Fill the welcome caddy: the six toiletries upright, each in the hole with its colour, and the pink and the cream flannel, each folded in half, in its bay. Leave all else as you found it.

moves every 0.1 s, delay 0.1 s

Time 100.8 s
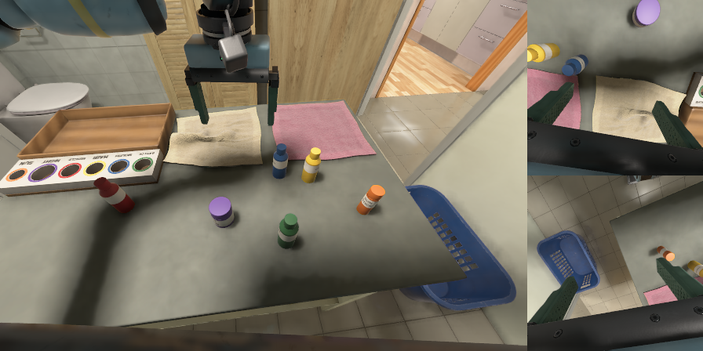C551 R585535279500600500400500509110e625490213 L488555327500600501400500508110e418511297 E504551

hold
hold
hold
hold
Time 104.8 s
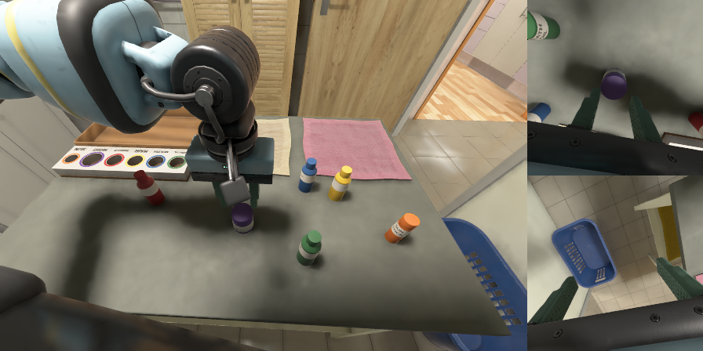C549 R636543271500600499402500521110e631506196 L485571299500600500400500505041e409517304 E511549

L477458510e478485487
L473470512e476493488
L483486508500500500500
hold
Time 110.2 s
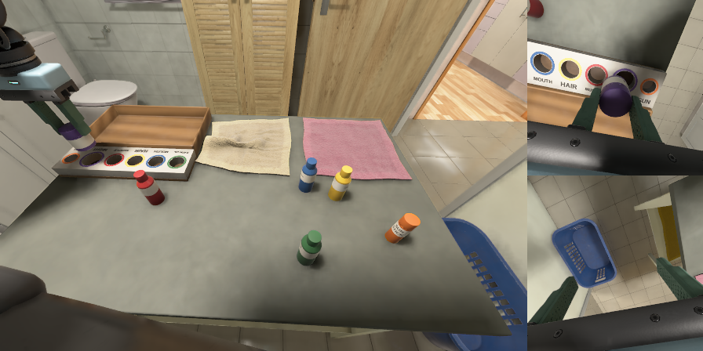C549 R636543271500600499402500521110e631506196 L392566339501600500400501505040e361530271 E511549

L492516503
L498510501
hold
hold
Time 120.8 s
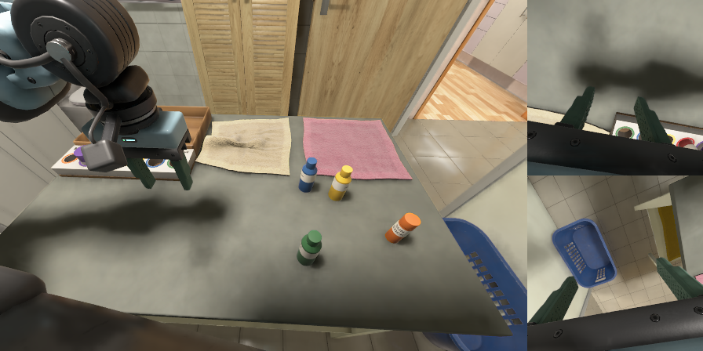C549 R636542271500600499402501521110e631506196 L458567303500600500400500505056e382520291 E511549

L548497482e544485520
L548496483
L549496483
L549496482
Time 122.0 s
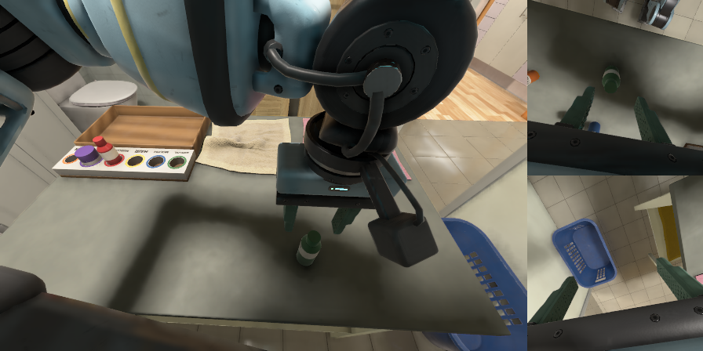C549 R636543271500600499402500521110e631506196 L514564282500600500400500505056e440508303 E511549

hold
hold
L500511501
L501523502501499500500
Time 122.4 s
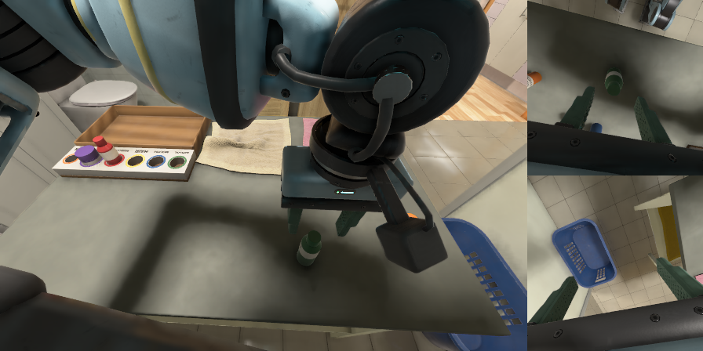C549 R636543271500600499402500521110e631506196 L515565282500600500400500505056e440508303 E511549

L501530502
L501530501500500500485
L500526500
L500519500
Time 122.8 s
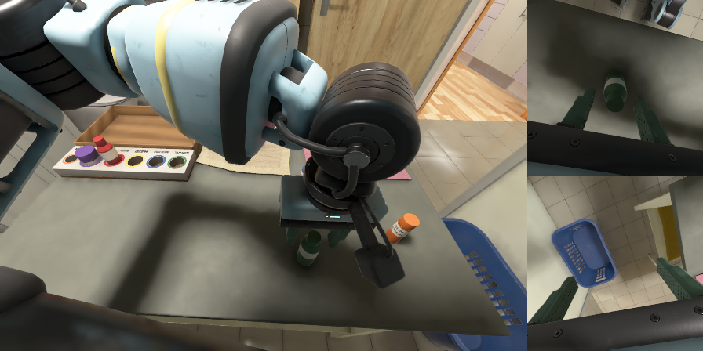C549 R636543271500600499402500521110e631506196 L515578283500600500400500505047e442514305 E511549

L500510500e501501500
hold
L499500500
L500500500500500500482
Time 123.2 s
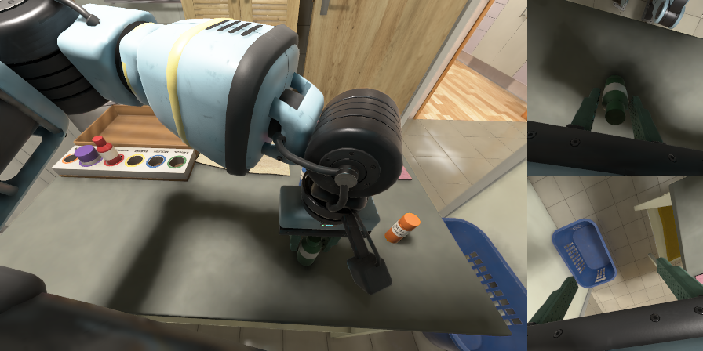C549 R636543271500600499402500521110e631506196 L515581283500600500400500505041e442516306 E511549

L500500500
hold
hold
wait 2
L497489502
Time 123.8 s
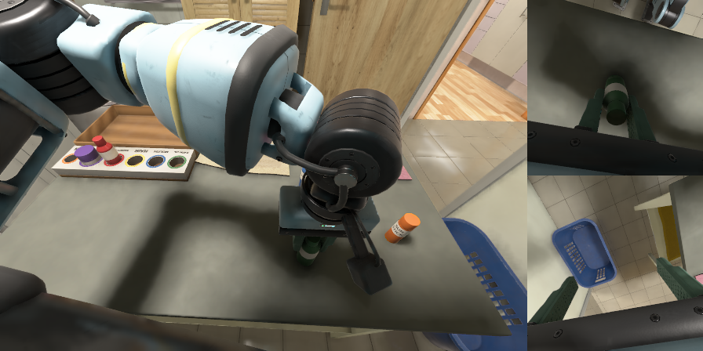C549 R636543271500600499402500521110e631506196 L515581283500600500400500505030e442516306 E511549

L492479505
L479479513
L467485521
L459491527
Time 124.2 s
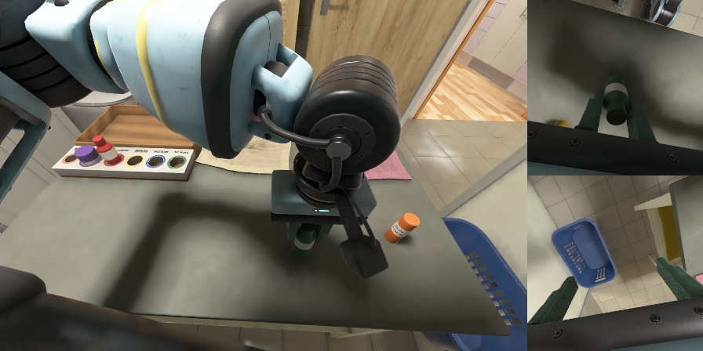C549 R636543271500600499402500521110e630506196 L510575286500600500400500505030e436513306 E511549

L457494527e452502497
L457495527e453502494
L457495527e456504492
L457496528e457506490
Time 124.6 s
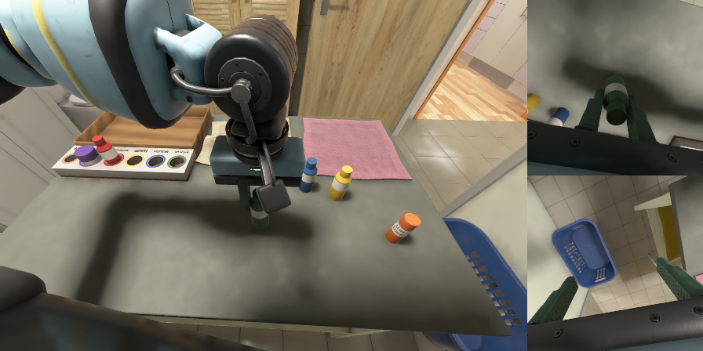C549 R636543271500600499402500521110e631506196 L492571297500600500400500505030e415514304 E511549

L457496528e459507488
L457495528e461507486
L458495527e465506485
L457495527e467506484
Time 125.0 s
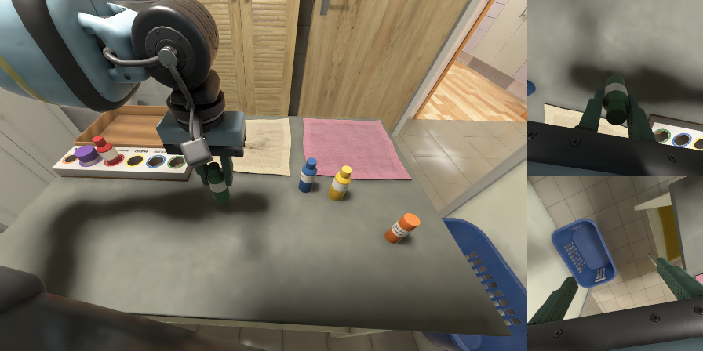C549 R636543271500600499402500521110e631506196 L473569310500600500400500505030e396517299 E511549

L457495528500501500500
L457496528
L459497528
L468499528
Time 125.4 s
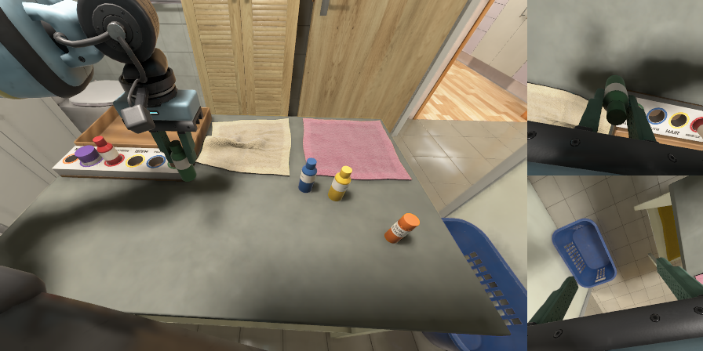C549 R636543271500600499402500521110e631506196 L454568322500600499400500506030e383521292 E511549

L478502528
L489504525e503499502
L496505520
L500503511
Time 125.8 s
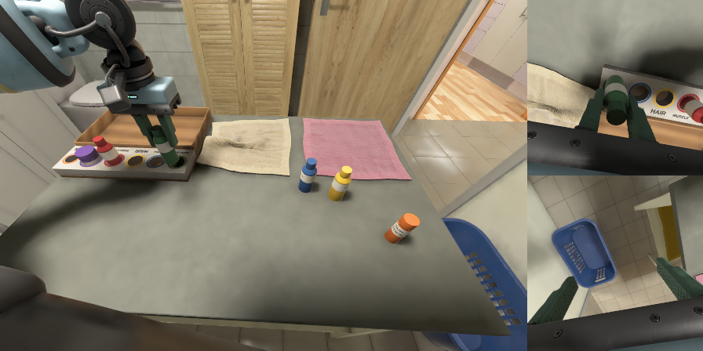C549 R636543271500600499402500521110e631506196 L443568334500600499400500506030e380523291 E511549

L500501503
hold
hold
L501507500
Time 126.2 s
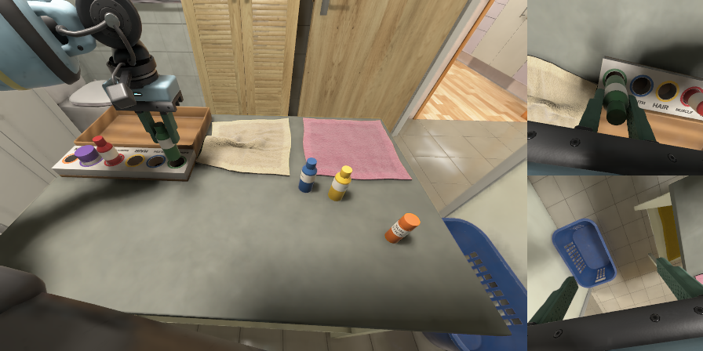C549 R636543271500600499402500521110e631506196 L443569337500600500400500506030e381523291 E511549

L501515500
L500518500
L500516500
L500515500
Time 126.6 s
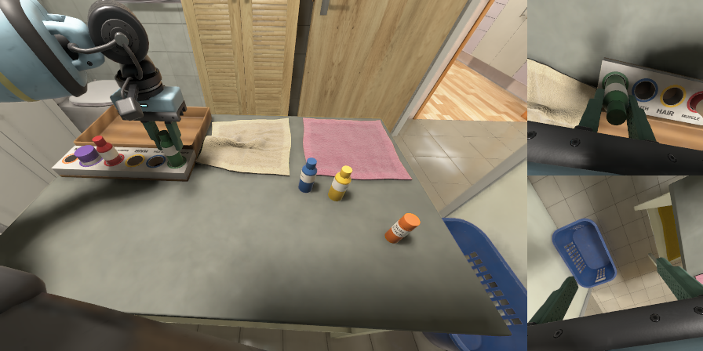C549 R636543271500600499402500521110e631506196 L443575337500600500400500506030e381525292 E511549

L500513500
L500508500
hold
hold
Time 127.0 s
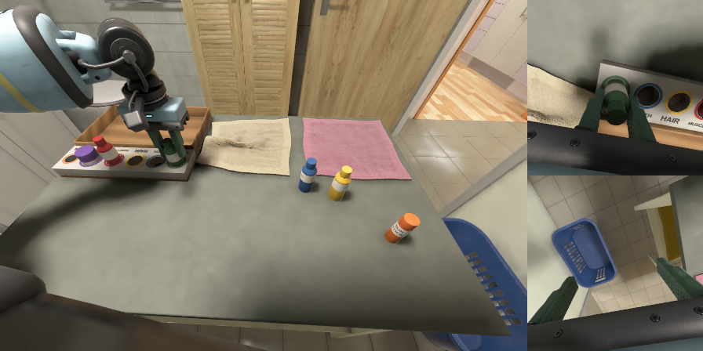C549 R636543271500600499402500521110e631506196 L443579337500600500400500506030e380527292 E511549

L500501500500500500510
L500501500500500500508
hold
hold
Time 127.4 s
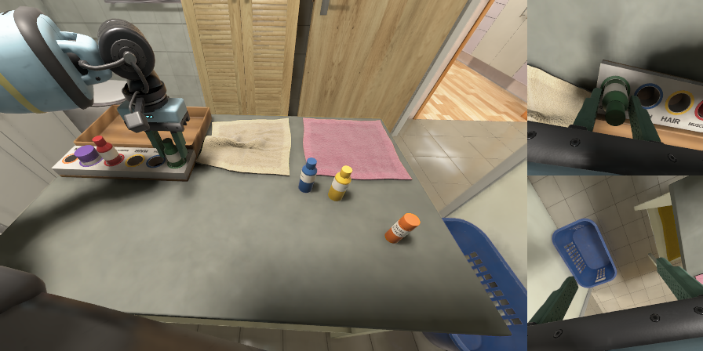C549 R636543271500600499402500521110e631506196 L443579337500600500400500506038e380527292 E511549

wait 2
L500493491
L499485481
L500478472
L504476468
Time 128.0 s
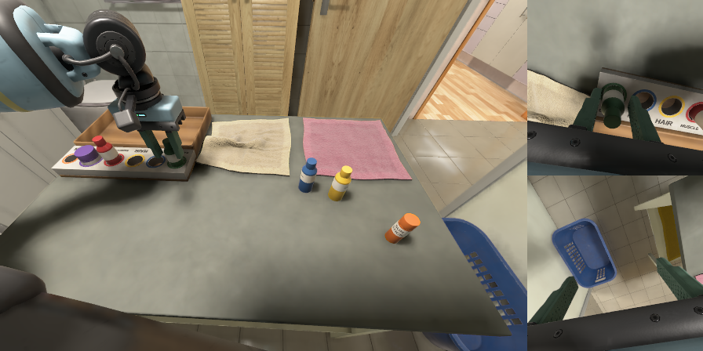C549 R636543271500600499402500521110e631506196 L443575331500600500400500506038e379526290 E511549

L520480476e507485502
L536487486500500500518
L547493495
L550496499
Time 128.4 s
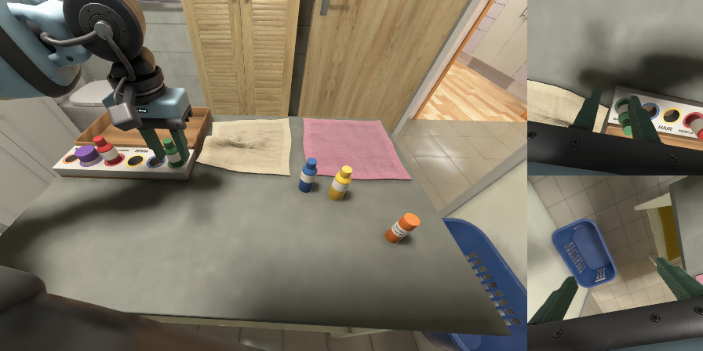C549 R636543271500600499402500521110e631506196 L454567322500600501400500506045e381521291 E511549

L549497501
L549497501e543489518
L550497500
L550497500
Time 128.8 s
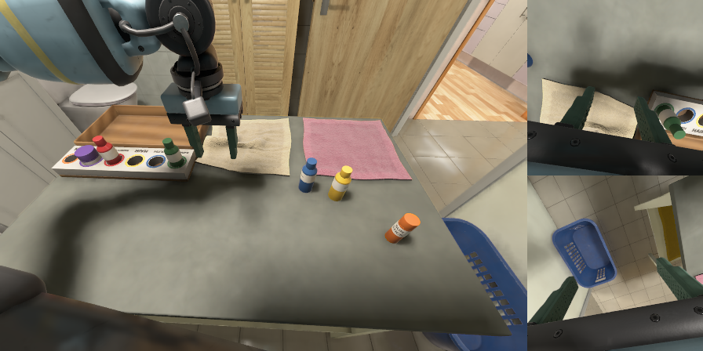C549 R636543271500600499402501521110e631506196 L476566322500600500400500506056e399517300 E511549

L550497501
L549497501
L549497501500499500500e548496505
L549497501e547495501
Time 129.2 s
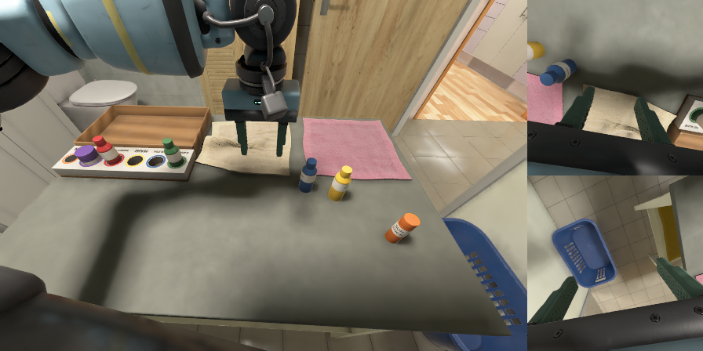C549 R636543271500600499402501521110e631506196 L498565322500600500400500505056e420515306 E511549

L546497501e546497499
L541498500e539500497
L530501500e530501497
L518503500
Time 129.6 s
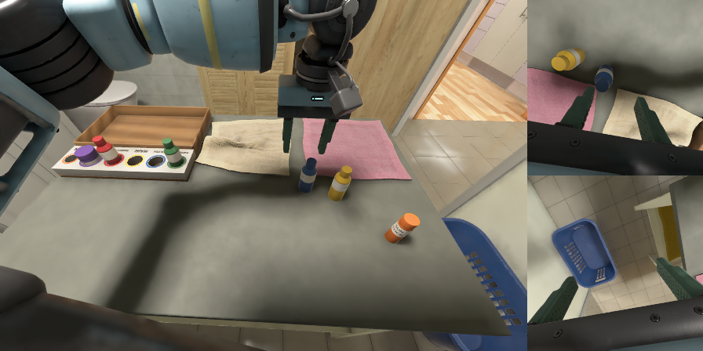C549 R636543271500600499402500521110e631506196 L517563323499600500400499505056e441514305 E511549

L508503501
hold
hold
hold
L500510500500500499500
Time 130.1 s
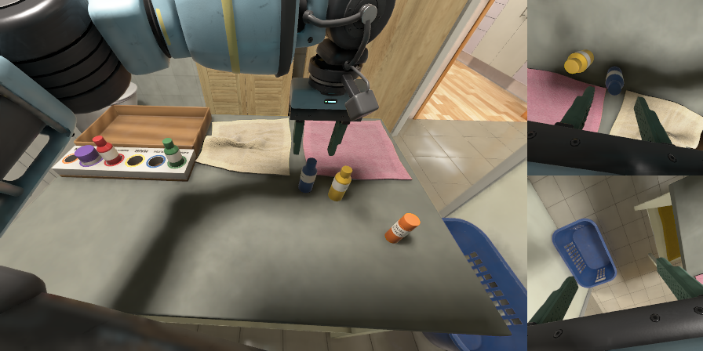C549 R636543271500600499402500521110e631506196 L520565323500600500400500505056e446515305 E511549

L500522500
L500529500
L500529500500501500485
L500525500
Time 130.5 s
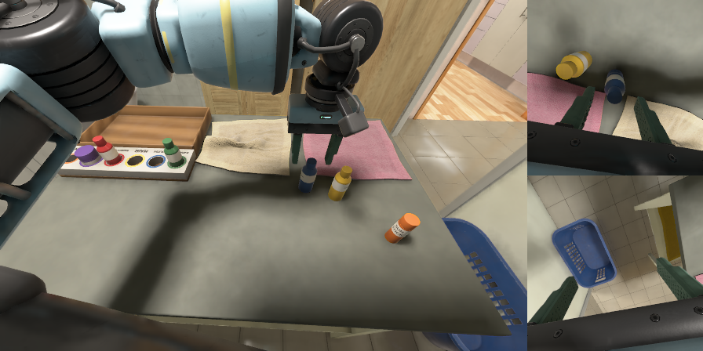C549 R636543271500600499402500521110e631506196 L520573323500600500400500505056e445519306 E511549

L500519500500500500500
L500510500
L500503500
hold
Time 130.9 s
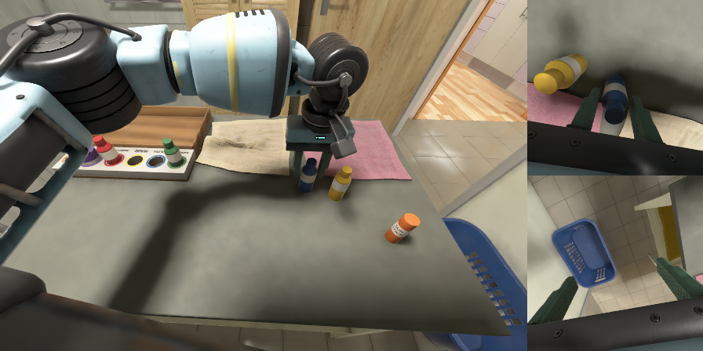C549 R636543271500600499402500521110e631506196 L520581323501600500400501505041e445523307 E511549

L500500500500500500482
hold
hold
hold
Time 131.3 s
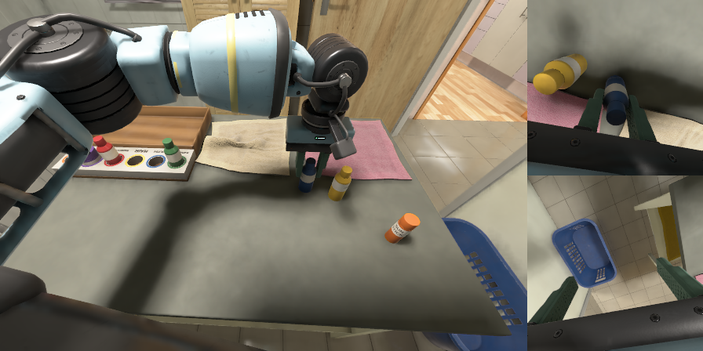C549 R636543271500600499402500521110e631506196 L520581323501600500400501505031e445523307 E511549

hold
hold
L496489500
L490479500
L475479500
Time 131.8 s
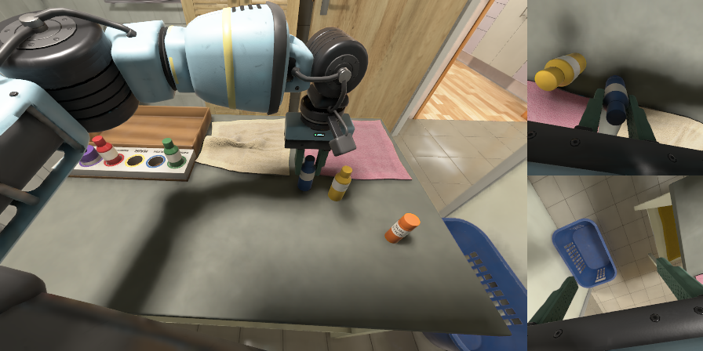C549 R636543271500600499402500521110e631506196 L519578323501600500400501505030e444522307 E511549

L459485499e459488500
L450490500
L448494500
L448495499
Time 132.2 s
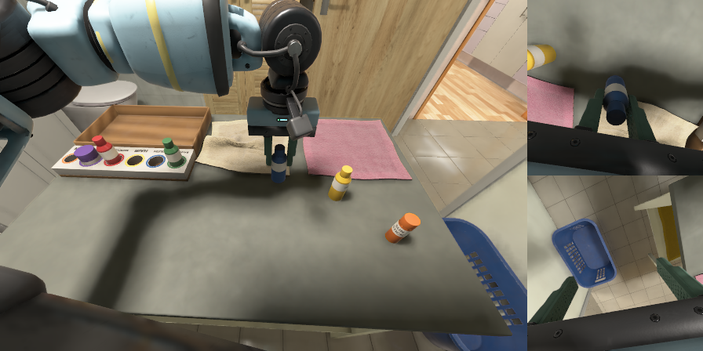C549 R636543271500600499402500521110e631506196 L501572323501600501400501505030e428518307 E511549

L448496499
L448496500e454500488
L448496500e454498484
L448495500
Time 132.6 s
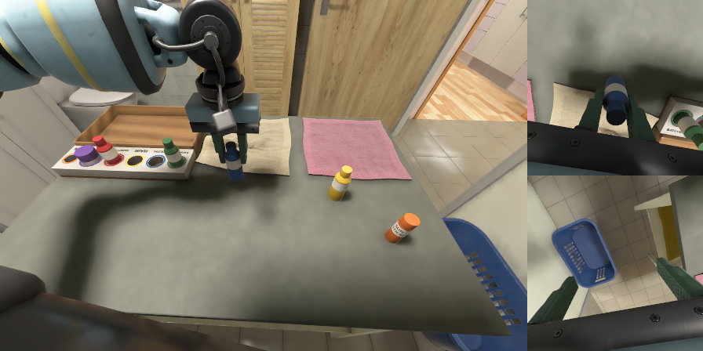C549 R636543271500600499402500521110e631506196 L478570323501600500400501505030e406518303 E511549

L447495500
L448495500
L448495500
L448496500e464505473
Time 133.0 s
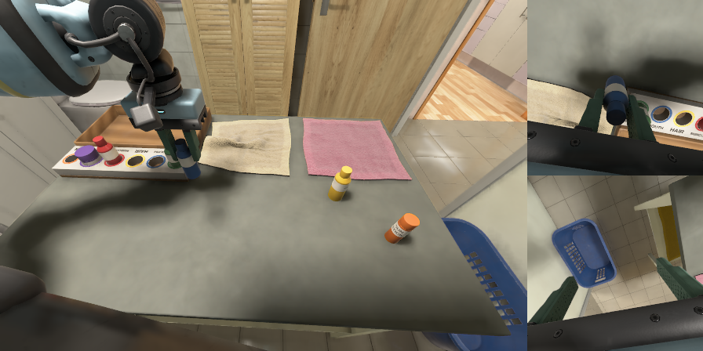C549 R636543271500600499402500521110e631506196 L455568323501600500400501505030e386521294 E511549

L449496501
L456497507
L464499515
L478502523
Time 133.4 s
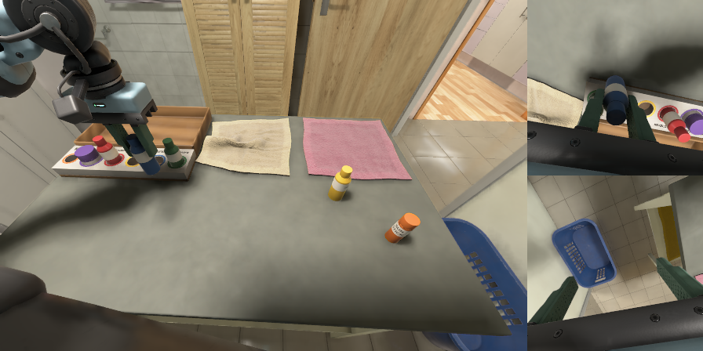C549 R636543271500600499402500521110e631506196 L434567325501600500400501505030e371524283 E511549

L491504528
L499504526
L501503521
L501502512
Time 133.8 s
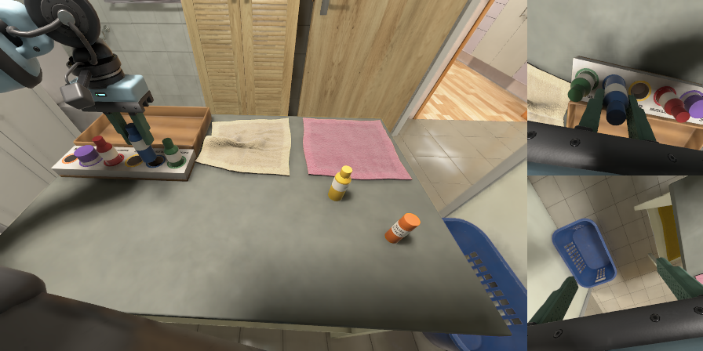C549 R636543271500600499402500521110e631506196 L430568335500600499400500505030e372525284 E511549

hold
hold
hold
L500507500e499500499
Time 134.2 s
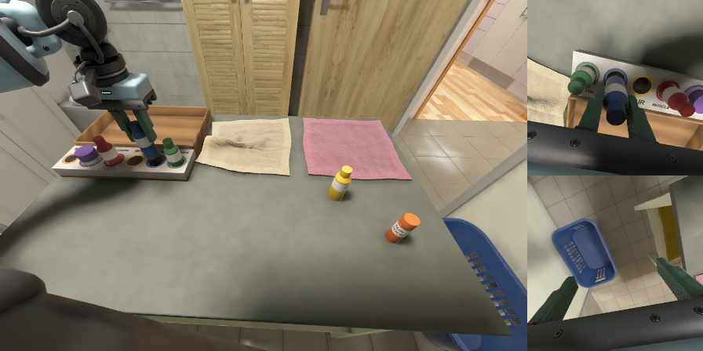C549 R636543271500600499402500521110e631506196 L430568337500600500400500505030e374525286 E511549

L500514499e499500499
L499517499e498504499
L500516500
L500516500
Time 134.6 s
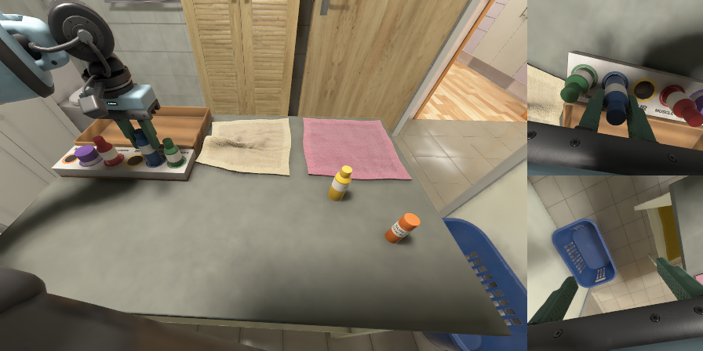C549 R636543271500600499402500521110e631506196 L430574337500600500400500505030e373526285 E511549

L500513500
L500508499
hold
hold
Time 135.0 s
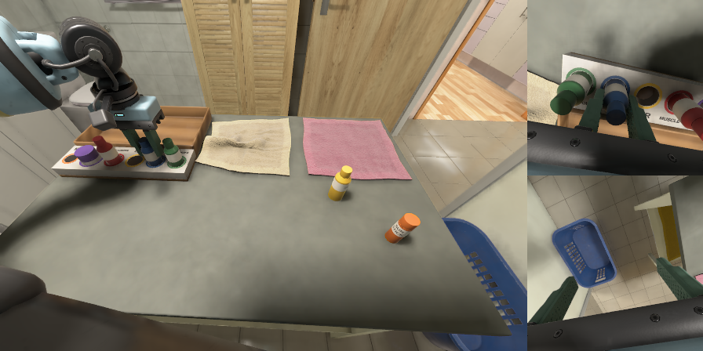C549 R636543271500600499402500521110e631506196 L430579337500600500400500505030e373528285 E511549

L500500500500500500510
L500500500500500500508
hold
hold
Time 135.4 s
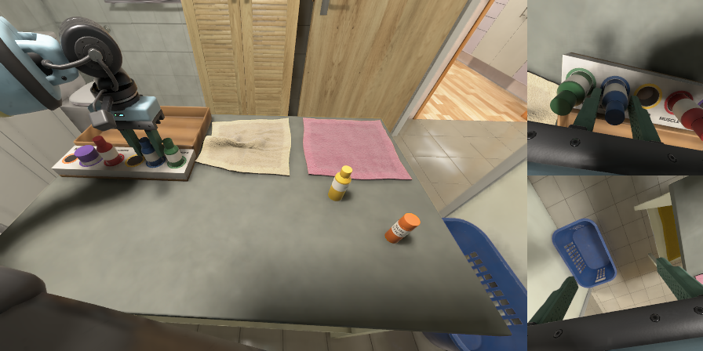C549 R636543271500600499402500521110e631506196 L430579337500600500400500505038e373528285 E511549

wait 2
L499495490
L499489478
L503483468
L511482465500500501518
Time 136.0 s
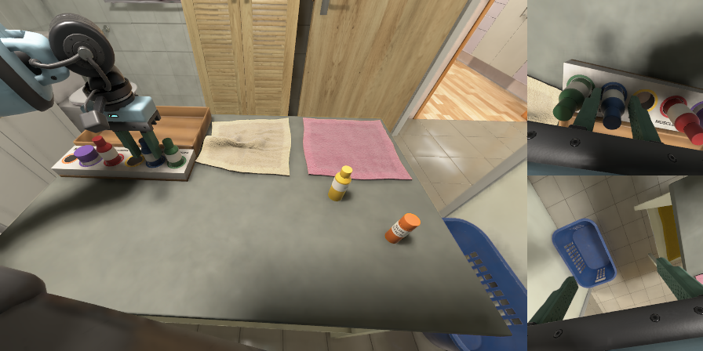C549 R636543271500600499402500521110e631506196 L430576332500600500400500505038e370528283 E511549

L528486475e508488506
L543492488499500500500
L551495495
L553496497
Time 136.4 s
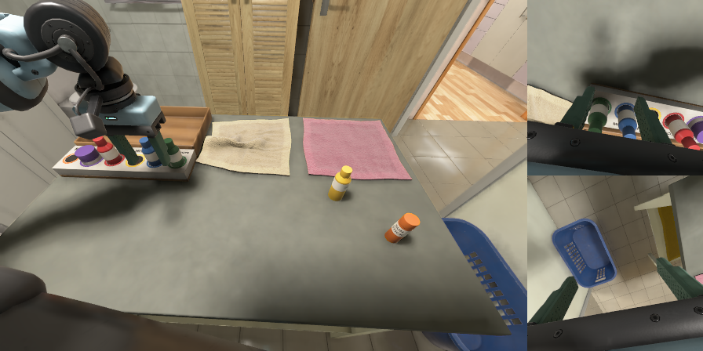C549 R636543271500600499402500521110e631506196 L441571322500600501400500505056e374524285 E511549

L552496498e539489526
L551496497e541488523
L552496498500499500500e543489521
L552496498e546491519
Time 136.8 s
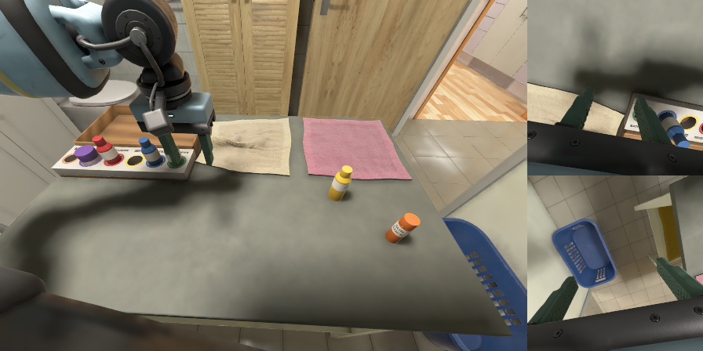C549 R636543271500600499402501521110e631506196 L464569320499600500400499505056e391519297 E511549

L552496497e546493516
L551496497e546492512
L551496498
L551496498
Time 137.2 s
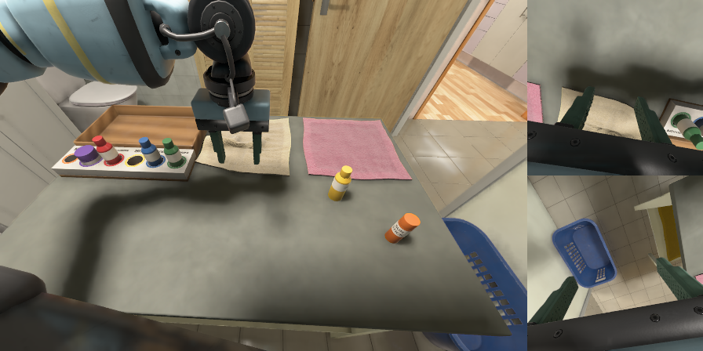C549 R636543271500600499402501521110e631506196 L487567319499600500400499504056e412515304 E511549

L551497497
L551497497
L551496498e551497497
L551496498e551497493
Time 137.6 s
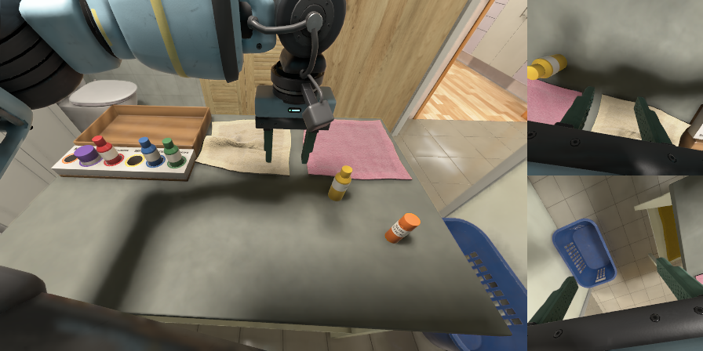C549 R636543271500600499402501521110e631506196 L510565318499600500400499504056e434514306 E511549

L548496498e548498490
L544498498
L532500499
L519503499
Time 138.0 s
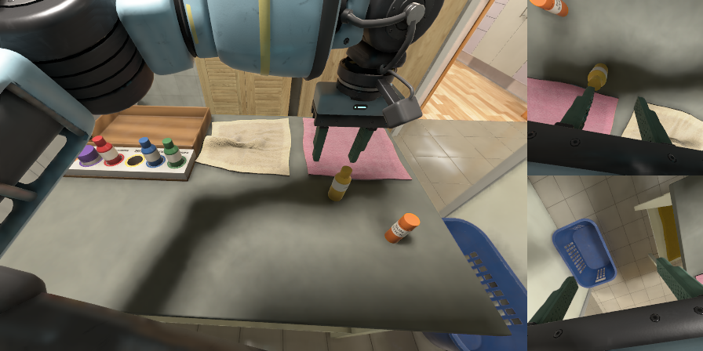C549 R636543271500600499402500521110e631506196 L531564317499600500400499504056e456514302 E511549

L508502500
hold
hold
L501511501
